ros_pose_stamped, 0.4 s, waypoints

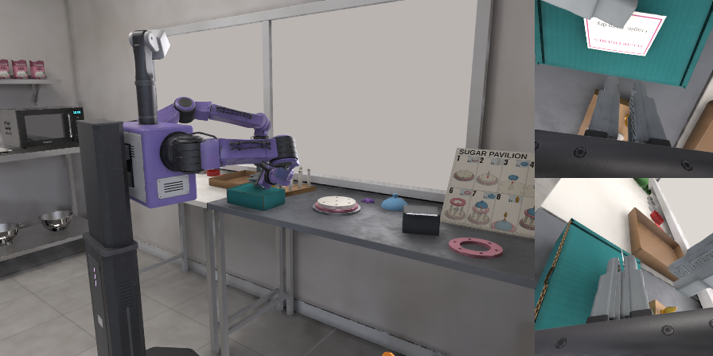R 554 95 120, 3 98 -22, 62 15 77, 4. L 625 129 146, -1 0 -100, -20 98 0, 15. Base. Camera -519 -1343 505, 61 76 -21, 78 -63 -2
right_pose: {position: {x: 0.5539, y: 0.0954, z: 0.1202}, orientation: {x: -0.265, y: -0.733, z: -0.596, w: 0.193}}
right_gripper: {position: 0.0042}
left_pose: {position: {x: 0.6246, y: 0.1290, z: 0.1458}, orientation: {x: 0.099, y: -0.995, z: 0.000, w: 0.006}}
left_gripper: {position: 0.0151}
base: {forward: 0.0000, left: 0.0000, turn_left: 0.000}

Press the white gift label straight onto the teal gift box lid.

right_pose: {position: {x: 0.5531, y: 0.0966, z: 0.1068}, orientation: {x: -0.322, y: -0.726, z: -0.554, w: 0.249}}
right_gripper: {position: 0.0000}
left_pose: {position: {x: 0.6230, y: 0.1186, z: 0.1161}, orientation: {x: 0.101, y: -0.995, z: 0.000, w: 0.002}}
base: {forward: 0.0000, left: 0.0000, turn_left: 0.001}
